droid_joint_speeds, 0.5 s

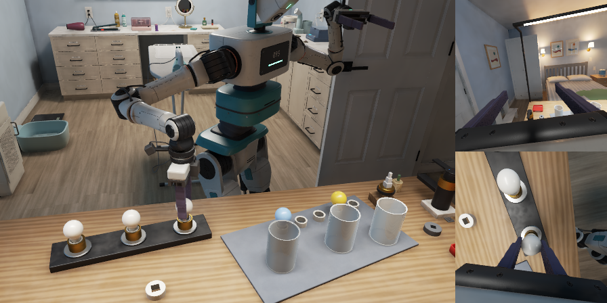R joints 120 124 -115 112 -105 96 142, 209 -573 93, 0 0 -100, -48 88 0, 49. L joints 44 55 14 143 -104 75 30, 424 204 536, 84 -53 -7, -53 -84 3, 128. Torso joints 387. Base. Camera 800 -1173 735, -52 71 -48, 80 60 2

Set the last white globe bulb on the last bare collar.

[0.02, 0.01, 0.00, 0.01, -0.01, 0.02, 0.63, 0.50, -0.01, 0.00, 0.01, 0.00, 0.00, 0.00, 0.00, 0.00, 0.000, 0.000, 0.000, 0.000]
